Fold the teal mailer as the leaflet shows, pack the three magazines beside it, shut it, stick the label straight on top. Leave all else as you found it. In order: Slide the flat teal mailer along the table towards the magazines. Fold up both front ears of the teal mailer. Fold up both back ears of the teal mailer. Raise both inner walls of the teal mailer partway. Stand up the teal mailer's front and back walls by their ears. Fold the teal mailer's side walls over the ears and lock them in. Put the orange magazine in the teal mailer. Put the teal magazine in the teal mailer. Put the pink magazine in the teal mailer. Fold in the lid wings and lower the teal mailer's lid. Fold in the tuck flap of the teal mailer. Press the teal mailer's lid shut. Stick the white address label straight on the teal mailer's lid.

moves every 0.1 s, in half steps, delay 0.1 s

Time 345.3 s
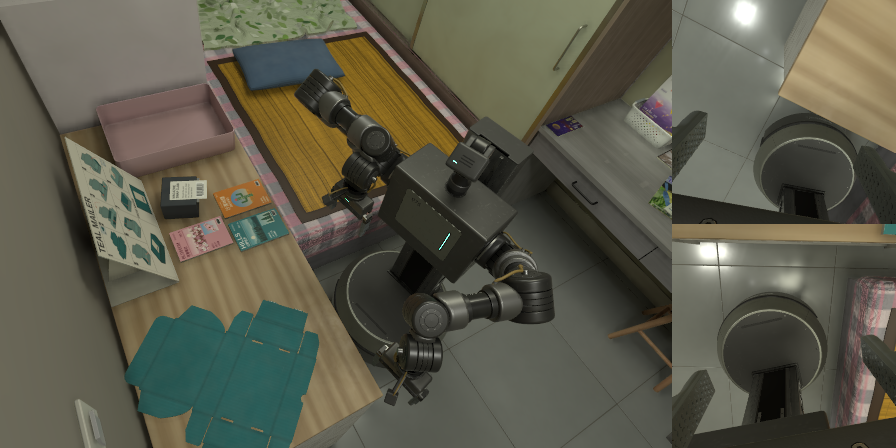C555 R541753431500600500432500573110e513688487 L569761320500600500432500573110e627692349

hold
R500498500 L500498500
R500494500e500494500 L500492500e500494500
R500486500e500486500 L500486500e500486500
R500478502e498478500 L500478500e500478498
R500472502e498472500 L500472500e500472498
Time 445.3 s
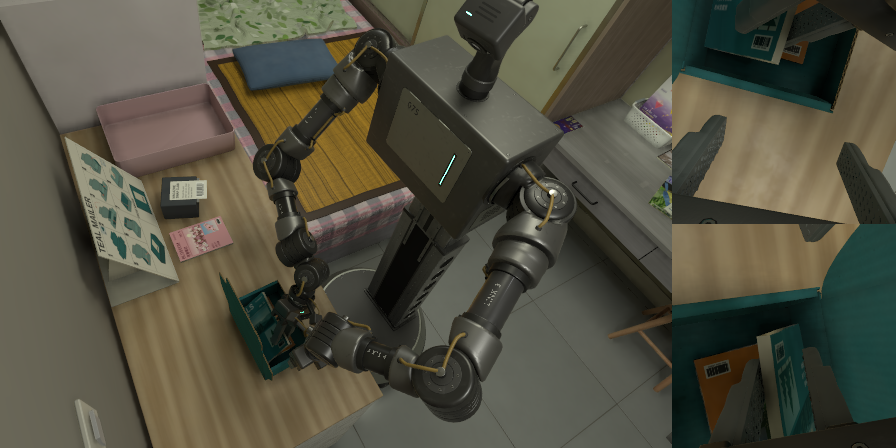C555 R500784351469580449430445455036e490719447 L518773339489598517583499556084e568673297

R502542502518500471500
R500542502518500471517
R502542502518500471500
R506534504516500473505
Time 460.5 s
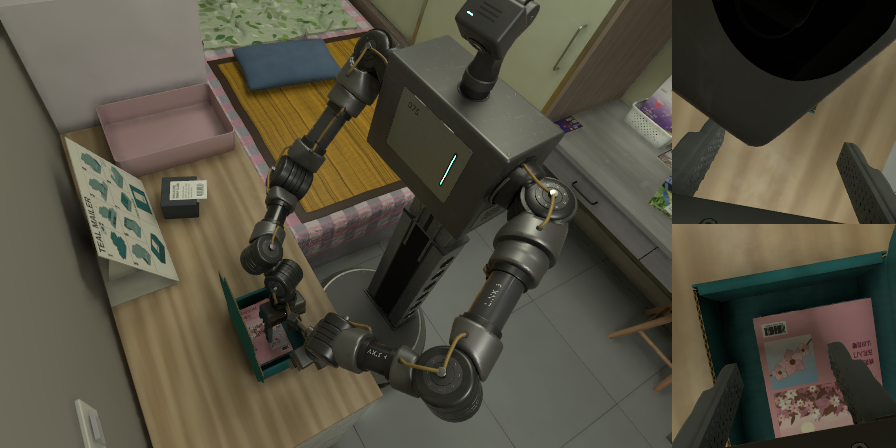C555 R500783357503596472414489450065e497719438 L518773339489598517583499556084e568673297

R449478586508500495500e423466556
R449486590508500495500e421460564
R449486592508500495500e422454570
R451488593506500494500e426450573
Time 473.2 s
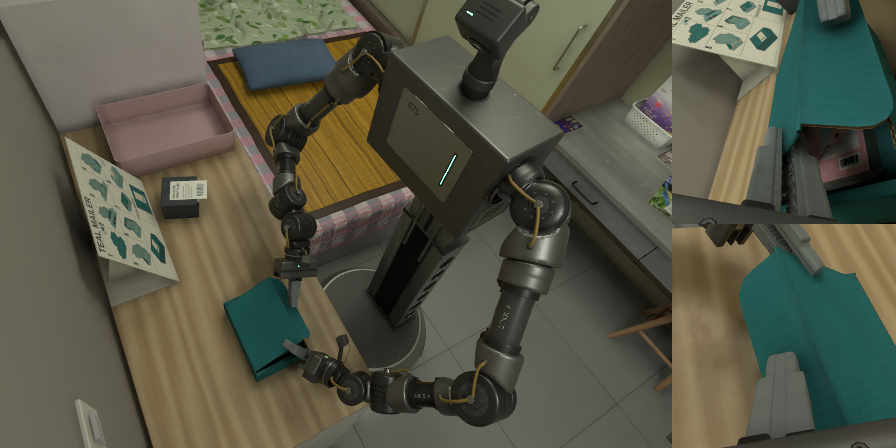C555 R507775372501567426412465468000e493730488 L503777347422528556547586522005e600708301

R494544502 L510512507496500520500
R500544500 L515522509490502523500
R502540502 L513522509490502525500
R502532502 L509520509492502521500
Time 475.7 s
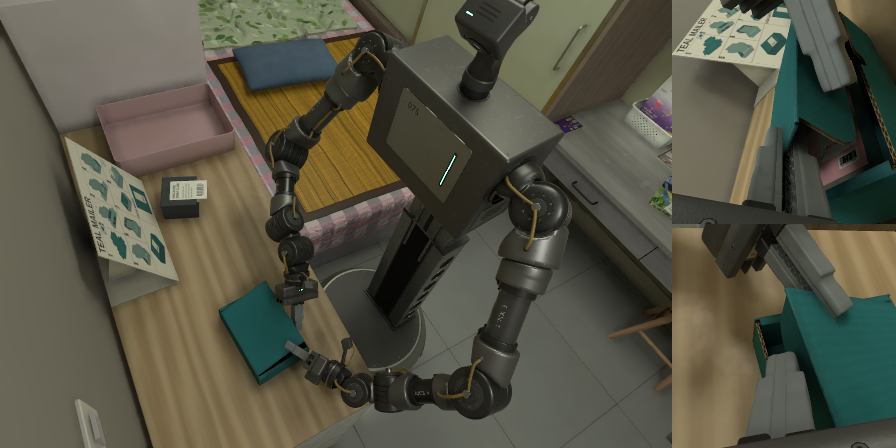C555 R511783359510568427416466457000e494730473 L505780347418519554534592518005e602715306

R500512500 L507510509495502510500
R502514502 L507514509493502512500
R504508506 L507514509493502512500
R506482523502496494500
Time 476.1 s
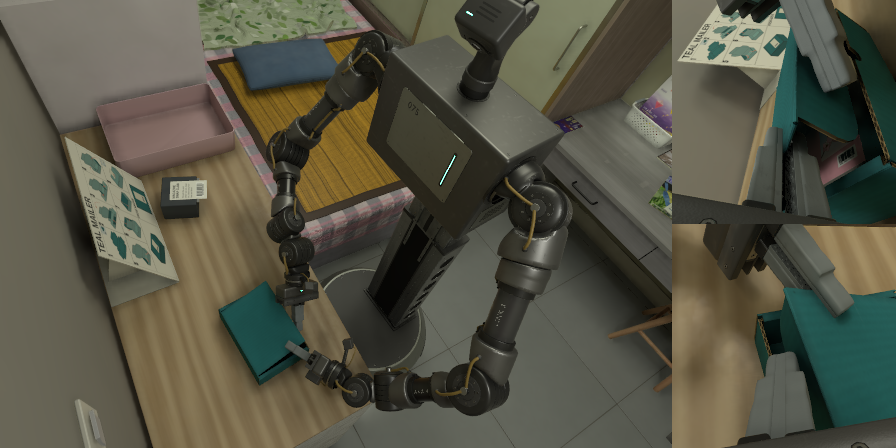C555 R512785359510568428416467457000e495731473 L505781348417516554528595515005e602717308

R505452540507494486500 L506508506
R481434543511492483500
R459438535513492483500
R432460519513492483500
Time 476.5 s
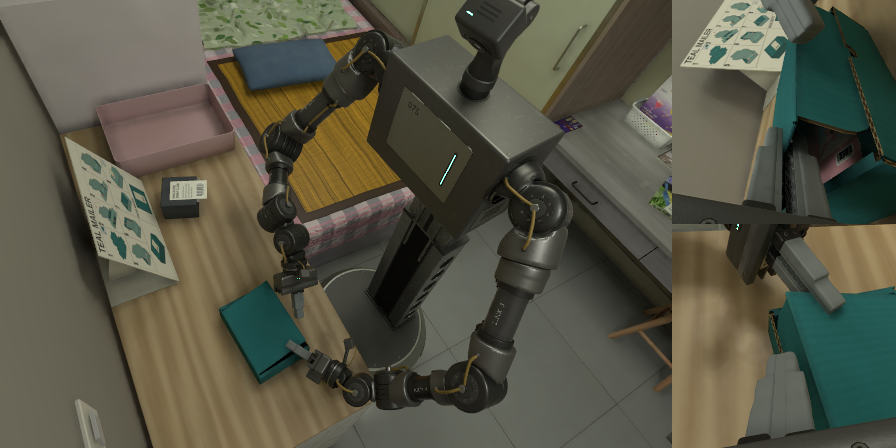C555 R511776366519571432415477452000e490727476 L505782348417515554526596514005e602718310

R421488512513492483500 L502504500500500500512
R431516511511492483500
R455532511509494485500 L504502496
R479526506 L520500479
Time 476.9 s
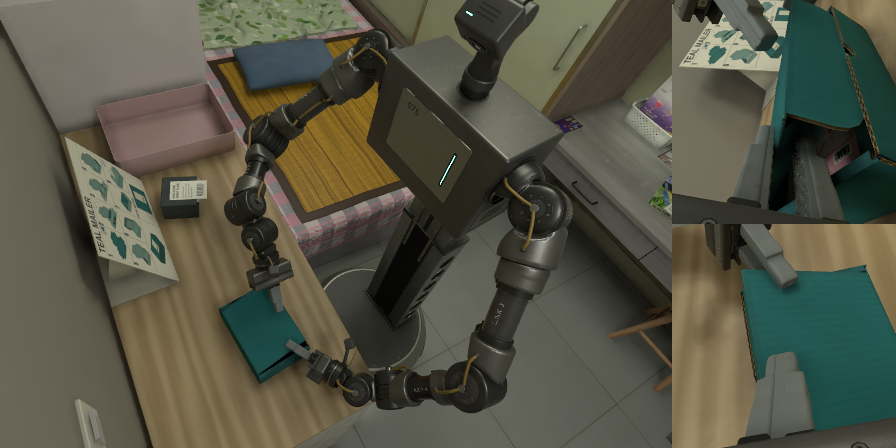C555 R497775369531574440416491446000e480718472 L506782348417515554526596514017e602719310

R494510502502498498500 L537498459
L548496448
L546494451500500498523
L531494466501492482500e523462462
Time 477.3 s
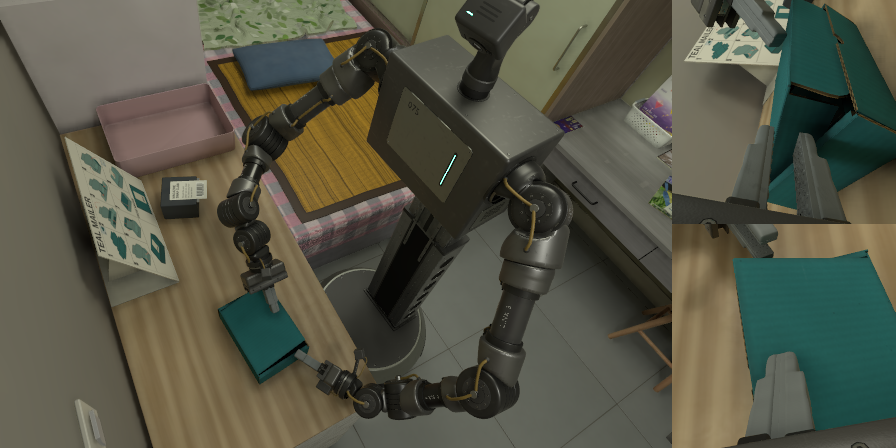C555 R495778369533574442417494445000e479717470 L513782341417515554526596513024e607717307

R500502502 L513492481501486466500e516444449
R504512504 L505492490499482458500e512436449
R506524506 L505492492499482456500e509442457
R508530507 L505492492499480456500e501444462
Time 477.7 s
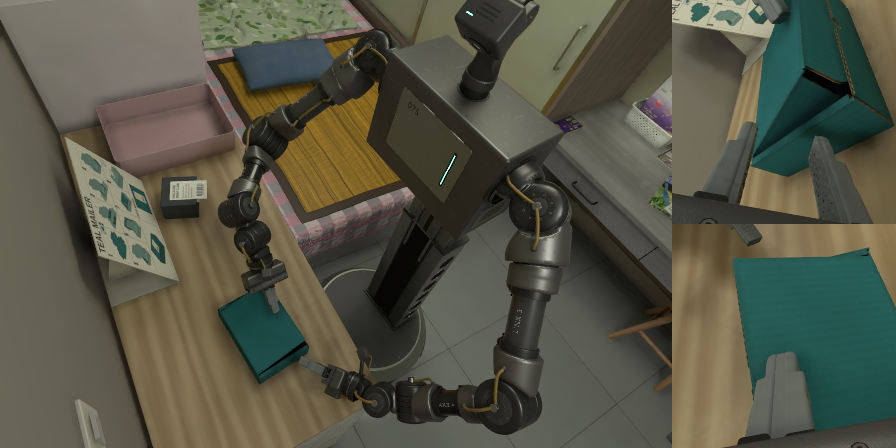C555 R496779369533574441417494445000e480718470 L516781337418534546546587518040e611707298

R506526504 L503490492499480456500
R504516502 L498488494499480456500
R502506502 L496488494499482456500
L494488496499482456500
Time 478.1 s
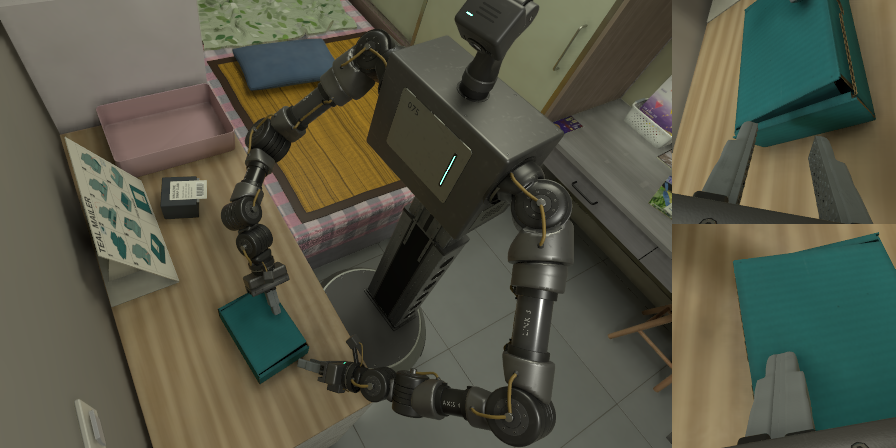C555 R497783370533574441417494445000e481720471 L517778335426558534567569526040e611697291

L492490497499482456500
L490490497499482456500
L490490499499482456500
L490490499497480456500
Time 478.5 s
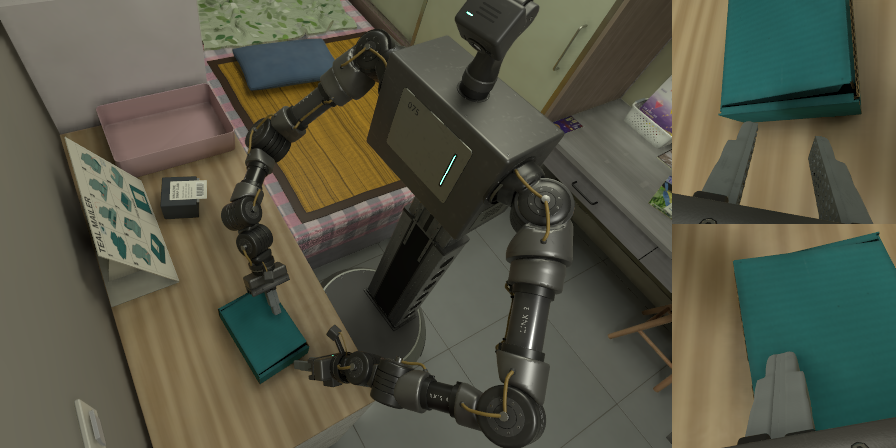C555 R497783370533574441417494445000e481720471 L515776334444578526581546536040e602688289

L490492501497480456500
L488492501499480456500
L488492503500480454500e401464533
L488494501500480454500e401466541
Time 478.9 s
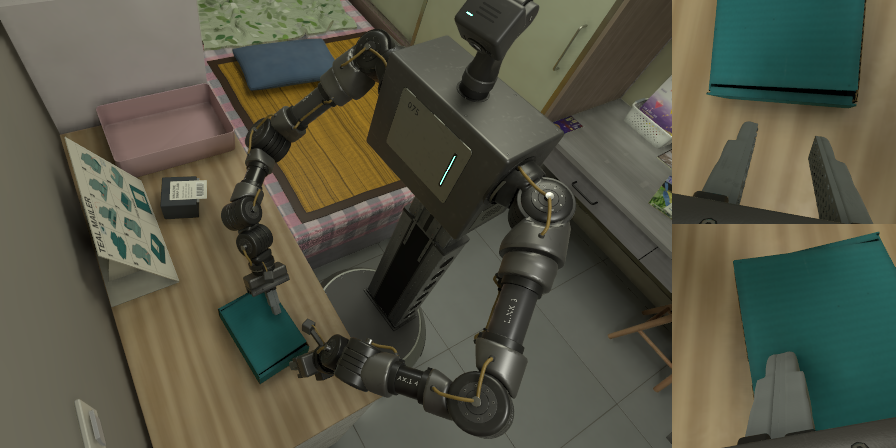C555 R497783370533574441417494445000e481720471 L513774334467592519585521548040e585682291

L490494503499482458500
L494496504500488472500
hold
hold
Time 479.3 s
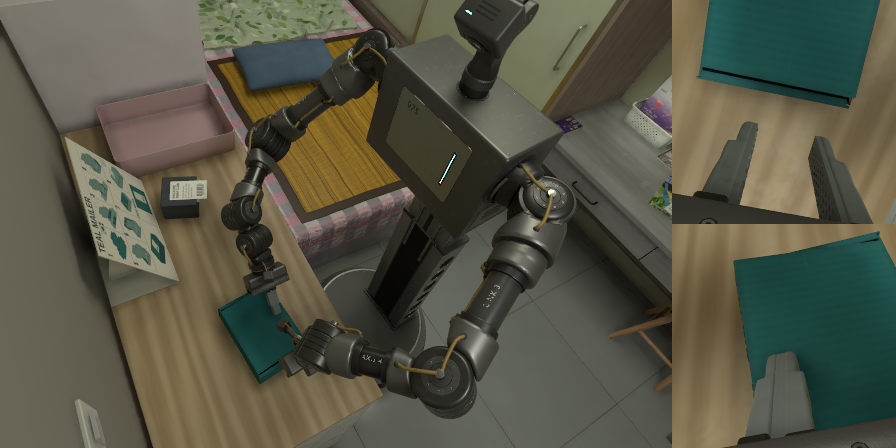C555 R497783370533574441417494445000e482719471 L511773335488598517582500557040e569676298

hold
hold
hold
R500500498
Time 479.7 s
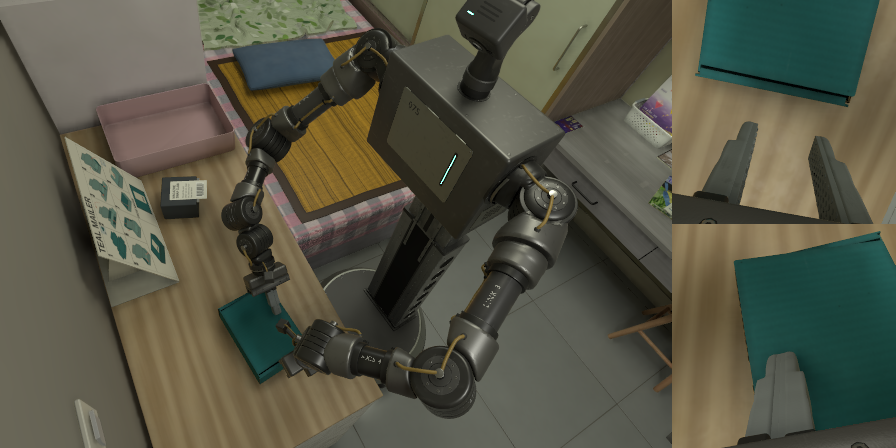C555 R497783370533574442417494445000e481719471 L511773334488598517582500557040e568676299

hold
hold
hold
R498508504
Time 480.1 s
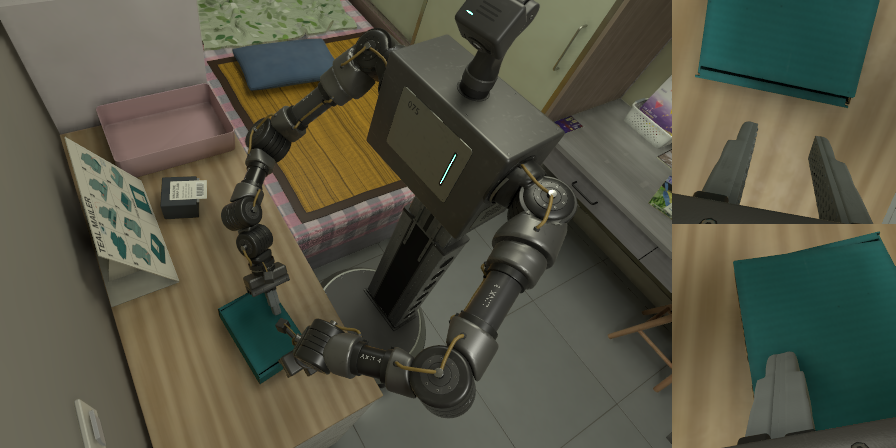C555 R497783370533574442417494445000e482719470 L511773335488598517582500557040e568676299

R495518508
R495524510
R500524506
R500524502
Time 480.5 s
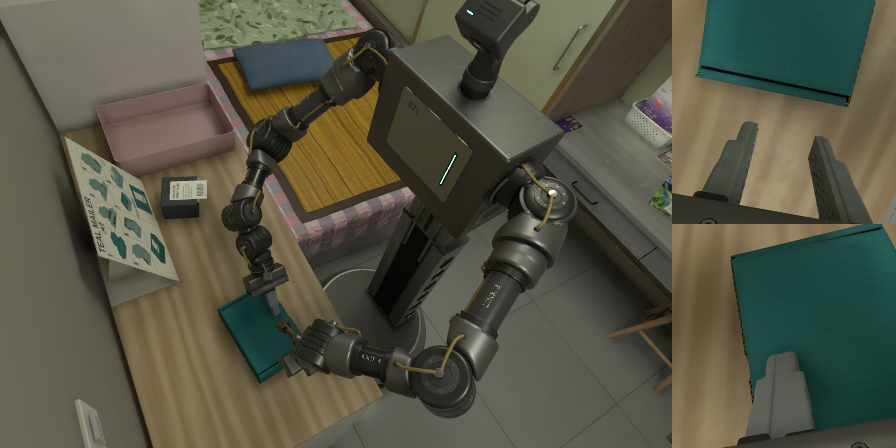C555 R496787371533574441417494445000e482720471 L511773335488598517582500557040e568676299

R502522500
hold
hold
hold
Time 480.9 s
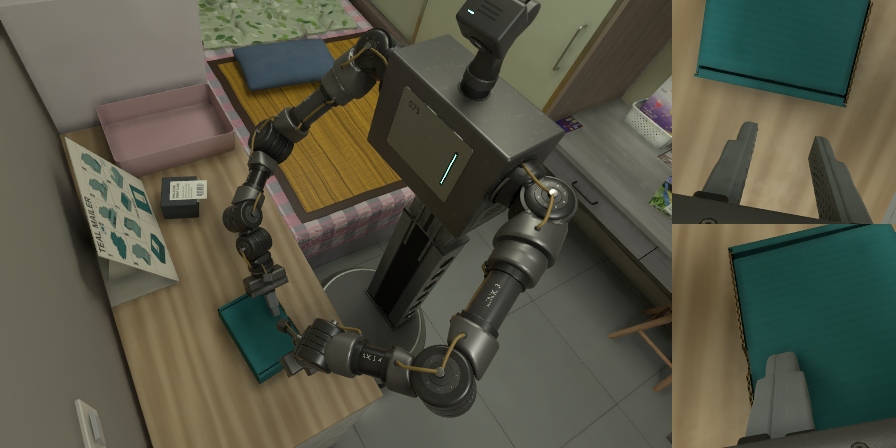C555 R496789371533574441417493445000e483721470 L512773335488598517582500557040e568676299

R502512502
hold
R497490508502500500526
R491448519504502502500
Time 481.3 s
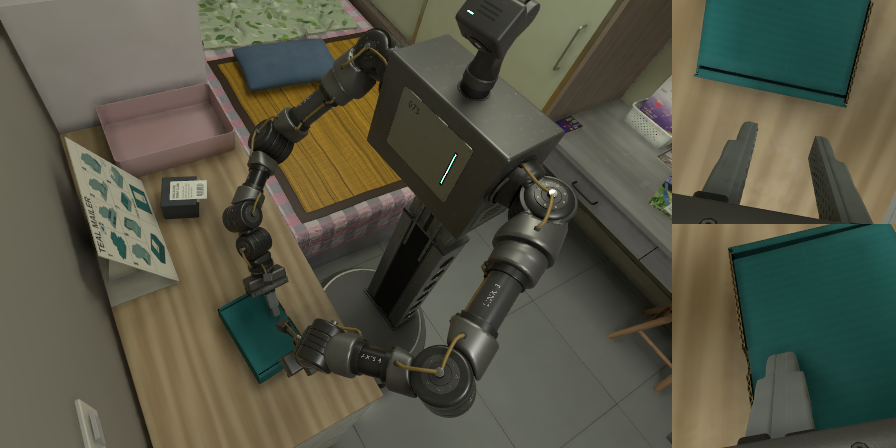C555 R496789371533573441417493445000e483721471 L511773335488598517582500557040e568676299

R475418538503506510500
R461424565504512520500e466470582
R447448588504518528500e474472598
R440470598504520530500
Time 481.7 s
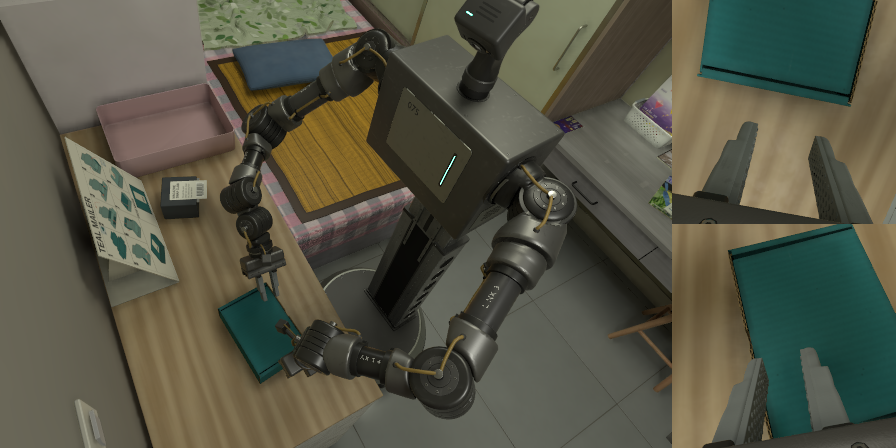C555 R490776381522578441414487450026e478717481 L511774334488598517582500557040e568676299

R434484601506522533500
R434490601506520533500
R434488599506520533500
R434488601506520533500
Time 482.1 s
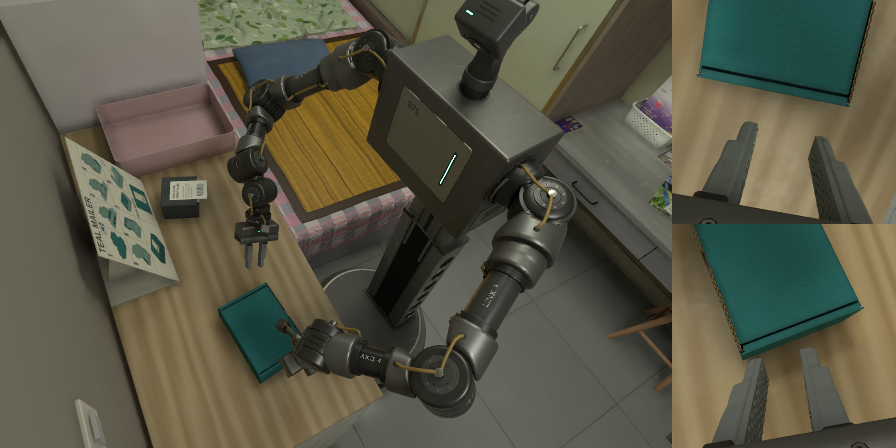C555 R477772401495582443413468462026e476712502 L511773335488598517582500557040e568676299

R438490604506522533500
R442494608506522533500
R448496608504522532500
R453498613503520534500e545474594
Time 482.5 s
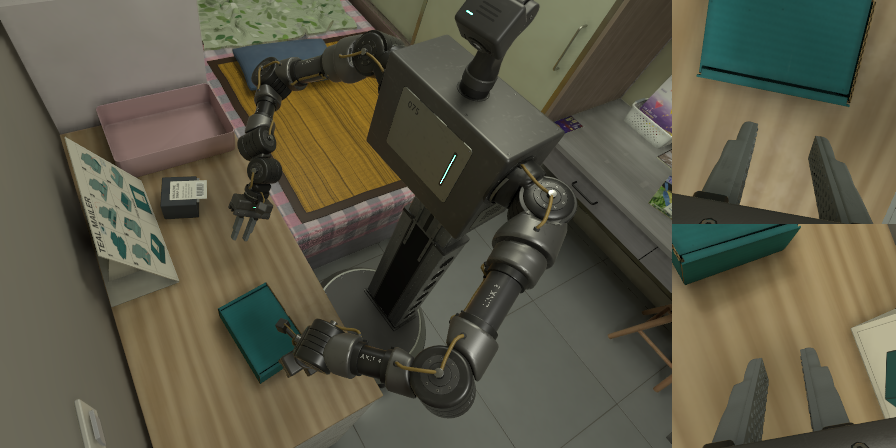C555 R464770422468579448418450473026e481707522 L511773335488598517582500557040e568676299

R459500613505520535500
R461502615506522533500
R463502616506522533500
R463504618505522535500
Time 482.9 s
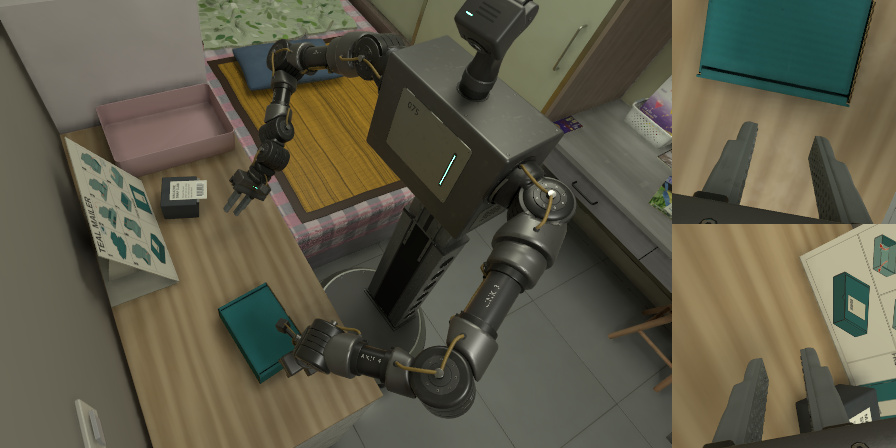C555 R455770445444571457428433483026e490702539 L511773335488598517582500557040e568677299

R463504618505522535500
R463502616505522535500
R463502612505520535500
R468502602506518533500
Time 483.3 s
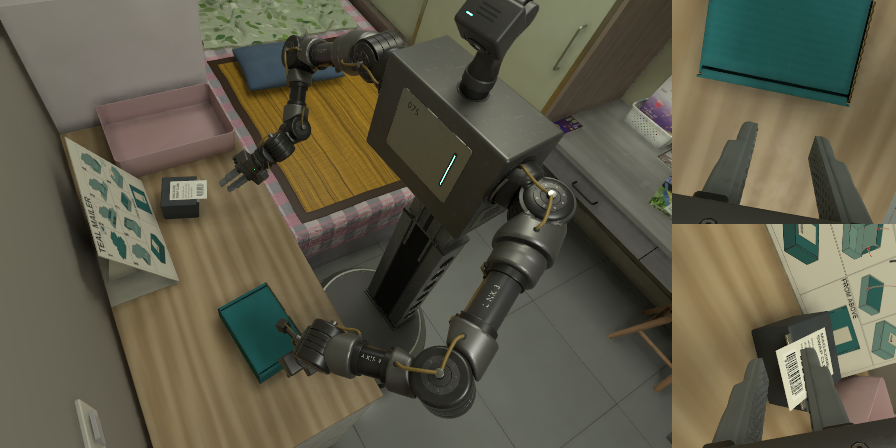C555 R447770469424557469443419489026e500702548 L511773335488598517582500557040e568676299

R476502574504514524500
R489502535
R495502508500504504500
hold
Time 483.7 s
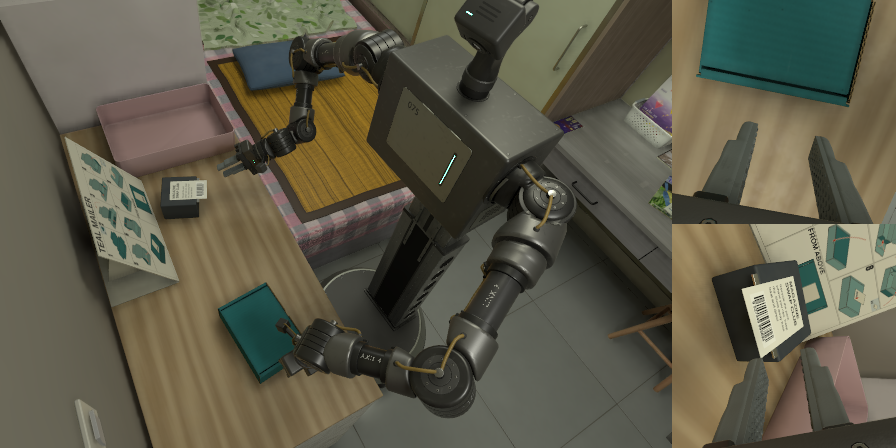C555 R443770482415547476454412491026e505703550 L511773335488598517582500557040e568676299

hold
hold
hold
R490520493493488508500
R479538486489478517500
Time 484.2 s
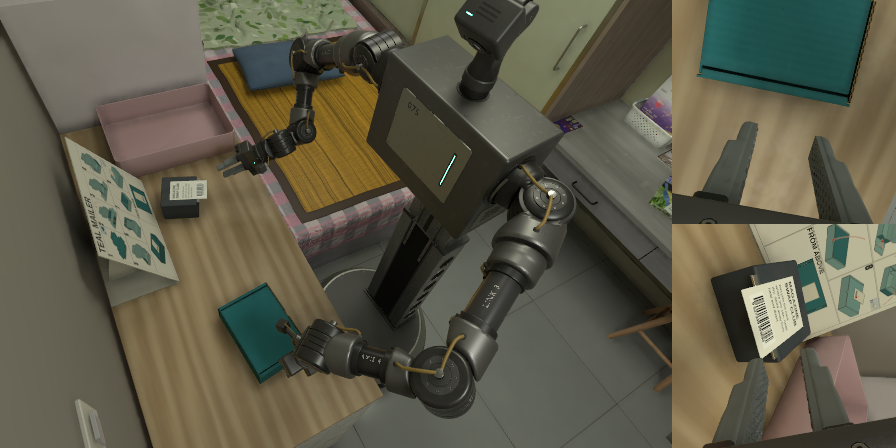C555 R443771482415547477454412492026e506704550 L511773335488598517582500557040e568677299

R473550486484472521500
R471548486484472521500
R467544483487474517500e497536462
R461536483489478515500
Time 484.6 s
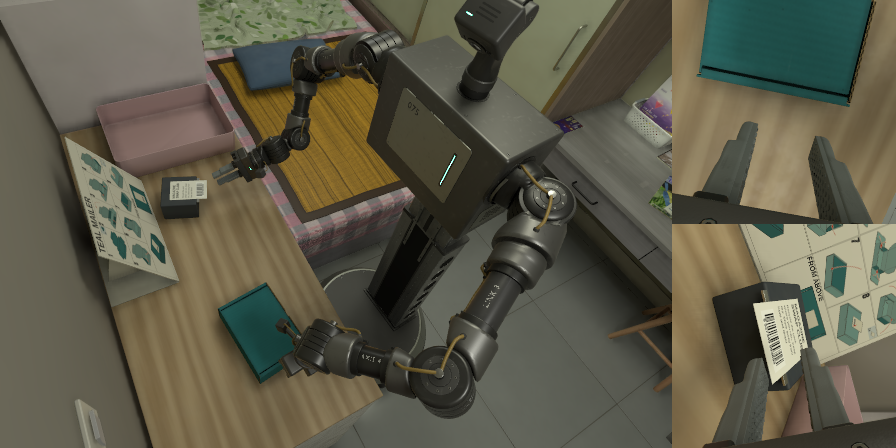C555 R438779479415532458467406494026e507710546 L511773335488598517582500557040e568676299

R457524483493486510500
R461518487498494502474
R475506492
R490498499
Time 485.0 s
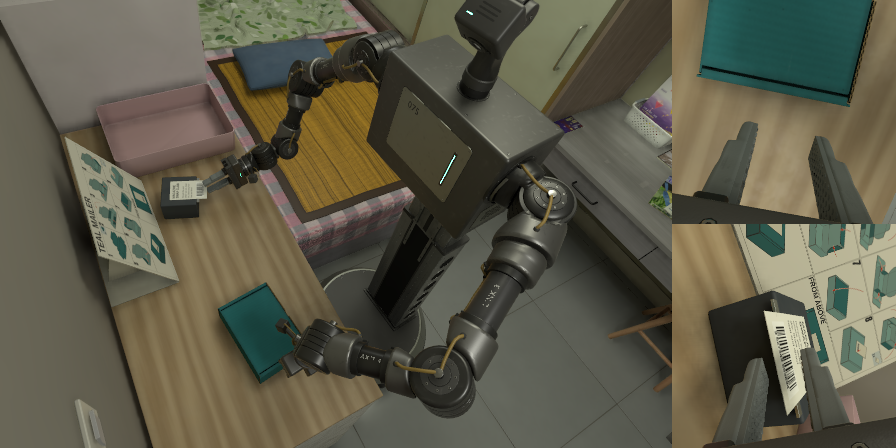C555 R430785476418523447475403496026e505716538 L511773334488598517582500557040e568676299

R500494500
R500492502
R500494500
R500496500
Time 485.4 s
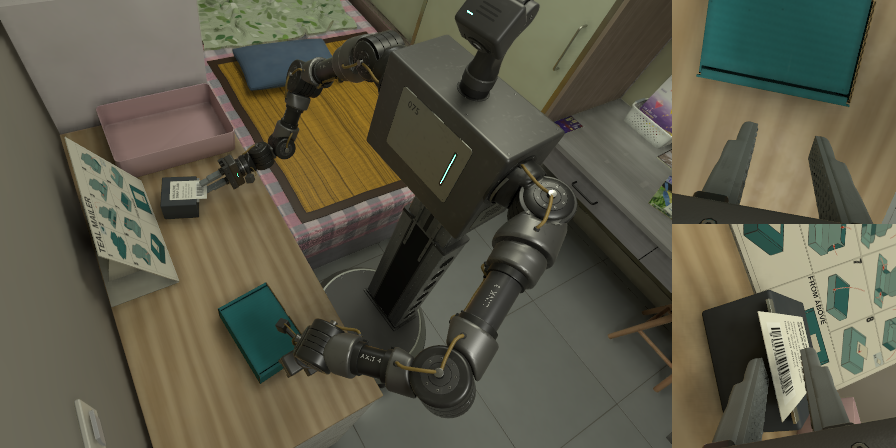C555 R429785475418524448474404496022e504716538 L511773335488598517582500557040e568676299

R500498500
R500490498
R499454490500496500500
R500420476500492500500
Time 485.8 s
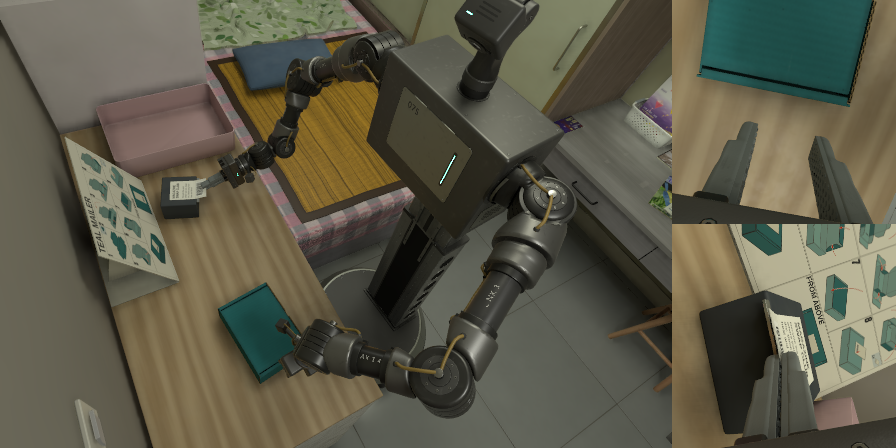C555 R428784475418524448474404496000e504715539 L511773335488598517582500557040e568676299

R512422445500488500500
R528448416500488502500
R540476397500488502500
R542492391500488500500
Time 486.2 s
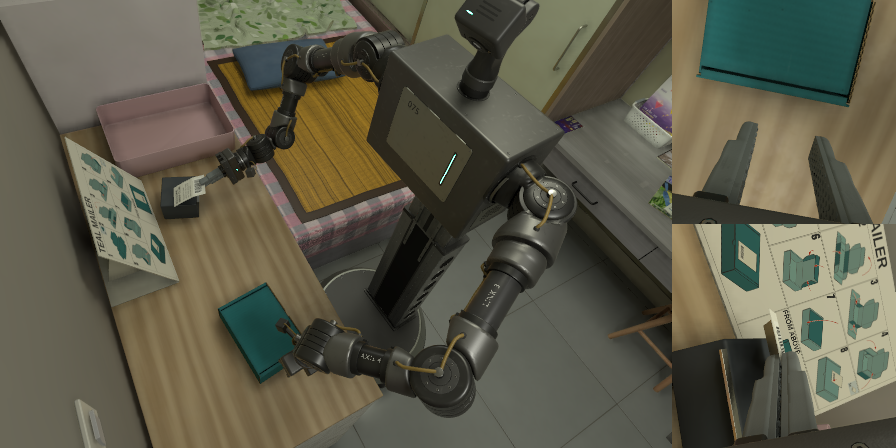C555 R431770465422524443475403494000e500707543 L511773335488598517582500557040e568676299

R544498391498488500500e495536460
R546500391498488500500
R544498393500488500500
R544498393500488500500 L494500502500500500460
